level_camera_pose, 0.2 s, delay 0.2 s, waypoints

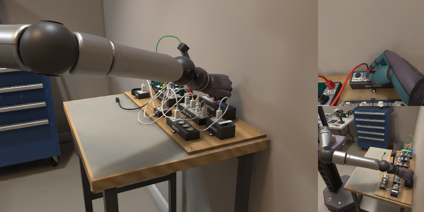R 180 301 926, 8 73 68, 98 -18 8, 0, tips 19 38 124, 16 58 127, 7 45 62, -10 43 56, -22 42 51. Base. Camera 1190, -1 34 94, 100 2 0
R545575481508573568598482508000t500500500i500500500m500500500r500500500l500500500 B500500500

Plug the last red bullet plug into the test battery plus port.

R545576482504574567599488508000t498526488i506468484l501500501
